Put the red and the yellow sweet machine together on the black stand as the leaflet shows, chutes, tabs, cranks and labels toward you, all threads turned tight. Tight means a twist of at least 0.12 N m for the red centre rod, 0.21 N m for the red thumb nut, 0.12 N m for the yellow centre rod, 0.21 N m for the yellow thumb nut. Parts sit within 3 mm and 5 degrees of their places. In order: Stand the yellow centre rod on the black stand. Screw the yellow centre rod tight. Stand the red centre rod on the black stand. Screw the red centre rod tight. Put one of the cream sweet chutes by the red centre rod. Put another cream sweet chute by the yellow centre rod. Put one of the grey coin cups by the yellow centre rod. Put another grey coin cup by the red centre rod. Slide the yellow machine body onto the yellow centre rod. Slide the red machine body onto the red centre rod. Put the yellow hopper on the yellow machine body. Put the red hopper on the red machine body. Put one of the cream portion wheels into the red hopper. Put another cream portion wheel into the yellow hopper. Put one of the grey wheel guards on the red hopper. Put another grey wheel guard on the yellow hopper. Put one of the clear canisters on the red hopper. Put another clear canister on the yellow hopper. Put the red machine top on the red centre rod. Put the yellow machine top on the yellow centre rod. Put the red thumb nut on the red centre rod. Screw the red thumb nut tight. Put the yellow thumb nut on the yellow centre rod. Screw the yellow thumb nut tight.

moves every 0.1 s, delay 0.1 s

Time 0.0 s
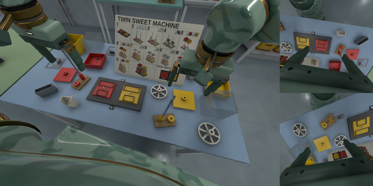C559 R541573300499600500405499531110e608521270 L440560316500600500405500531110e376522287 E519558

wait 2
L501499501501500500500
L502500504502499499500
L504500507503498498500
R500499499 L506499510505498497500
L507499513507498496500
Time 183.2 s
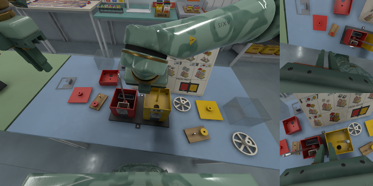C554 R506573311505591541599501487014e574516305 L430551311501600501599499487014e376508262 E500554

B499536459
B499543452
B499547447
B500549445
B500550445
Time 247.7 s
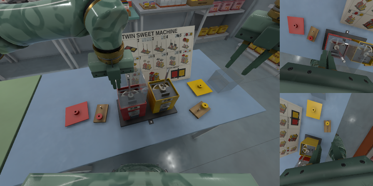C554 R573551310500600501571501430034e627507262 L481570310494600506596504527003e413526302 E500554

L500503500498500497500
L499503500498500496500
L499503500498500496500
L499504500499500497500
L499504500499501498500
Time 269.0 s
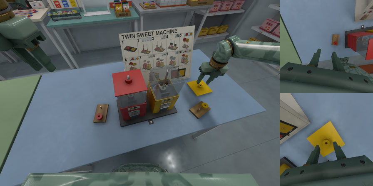C554 R593613352499600501600501493044e616534286 L429552312503600502599498487036e375518266 E500554

R500510499
R500520499
R500521500
R500515500501500500500
R499508499
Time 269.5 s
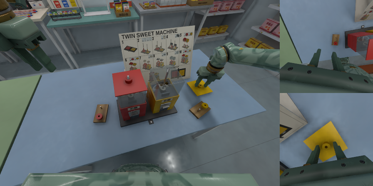C554 R593620352499600501600501493044e615537287 L429552312503600502599498487036e375518266 E500554

hold
hold
R500500500500500500460
R500501500500500500460
R500501500500500500460
R500501499500500500490
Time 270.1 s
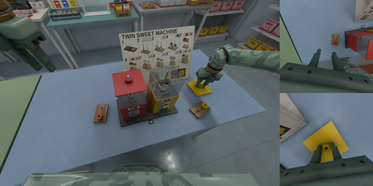C554 R593621352499600502600501493024e615538288 L429552312503600502599498487036e375518267 E500554

R501501499500500500490
R501501499500500500490
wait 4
R500488499
R498472498
R491455495
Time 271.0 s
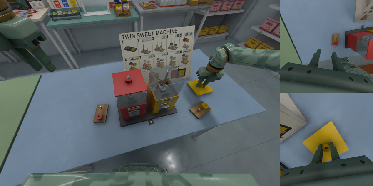C554 R592618351499600502600501493023e615537287 L429552312503600502599498487036e375518266 E500554

R482446491499501500500
R472444487e501468494
R465446483499501500500e498469496
R460449480499501500500e495472498
R457451479e492475500
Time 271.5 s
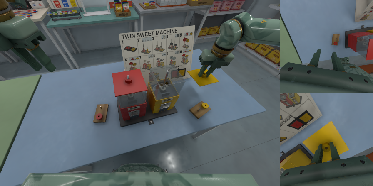C554 R579590345500600502600500491023e617522283 L429552312503600501599498487036e375518266 E500554

R457451479499501501500e489474501
R457451480499502501500
R457451480
R456451479499501500500
R454453478
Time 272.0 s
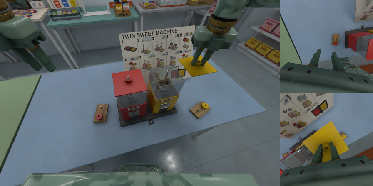C554 R556564334499600501599501489023e611508283 L429552312502600502599498487036e375518266 E500554

R452459479499501500500
R449478481
R449499483
R462512488
R478516493
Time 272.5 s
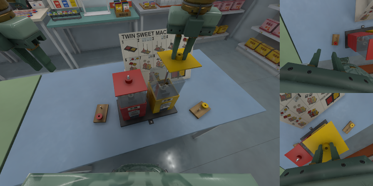C554 R531552324500600500599500488023e596499289 L429552312503600502599498487036e375518266 E500554

R491511496
hold
hold
hold
hold
R500501500501500500500
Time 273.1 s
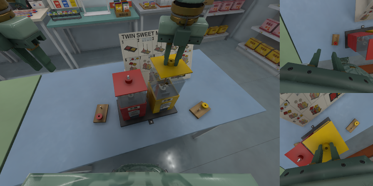C554 R527556322500600500599500488023e593501292 L429552312503600502599498487036e375518266 E500554

R500503500502500500500
R500505500
R500505500
R500505499
R500505499
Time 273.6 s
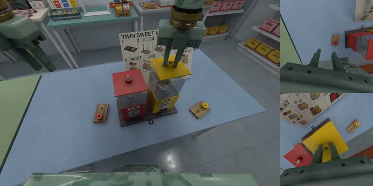C554 R527558323500600502599501488023e593502292 L429552312503600502599498487036e375518266 E500554

R500505499
R500505500
R500505500
R500504499
R500504499
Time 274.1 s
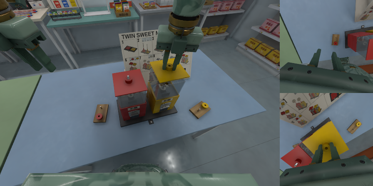C554 R527562323500600502599501488023e594503293 L429552312503600502599498487036e375518266 E500554

R500505499
R500505500
R500504500
R500502499
hold
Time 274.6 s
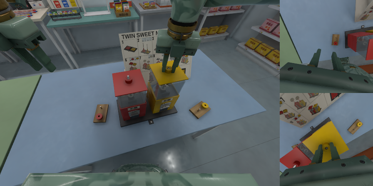C554 R527564323500600502599501488023e594505294 L429552312503600502599498487036e375518266 E500554

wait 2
R500500500
R501501499
R501502499
R500503499
R500505499
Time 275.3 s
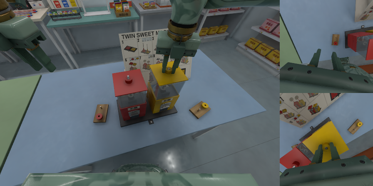C554 R527565323499600502599501488023e594506294 L429552312503600502599498487036e375518266 E500554

R500505499
R500504500
R500502500
hold
R500500499501500500500
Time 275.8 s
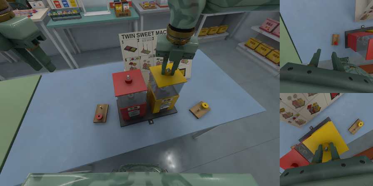C554 R527567323500600501599501488023e594507294 L429552312503600502599498487036e375518267 E500554

hold
hold
R500500500500500500513
R500498500 L501502499500499500500
R500489500 L506510496500492500500
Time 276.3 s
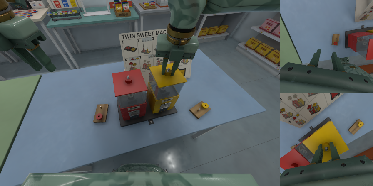C554 R527567322500600502599501488032e594507294 L429552312503600502599498487036e375518266 E500554

R503480498 L513521493500483500506
R516475494 L521534489501473501500
R532474491 L527544486500466501504
R545481488 L531549485500462500500
R552488486e540496466 L530553484500462500500
